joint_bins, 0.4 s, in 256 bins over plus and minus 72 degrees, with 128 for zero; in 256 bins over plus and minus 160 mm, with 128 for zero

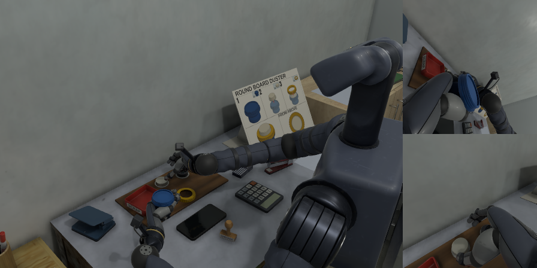R joints 45 29 -64 91 -7 -80 137, 671 -185 834, 67 20 -71, 40 -91 12, 66, tips 15 6 124, 23 87 125, 7 87 125, -10 40 66, -21 39 59. L joints 13 15 -16 90 107 -55 22, 505 17 922, -29 -93 21, -93 32 16, 0, tips 15 -45 121, 24 -57 123, 5 -43 118, -10 -44 56, -22 -42 51. Torso joints 663. Camera -23 788 1678, 43 -75 -50, -86 -51 1

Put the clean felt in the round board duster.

129 125 128 126 128 126 128 174 128 128 128 128 128 128 128 128 128 128 128 128 128 128 128 128 128 128 128 128 128 128 0 128 128 128 128 128 128 128 128 128 128 128 128 128 128 128 128
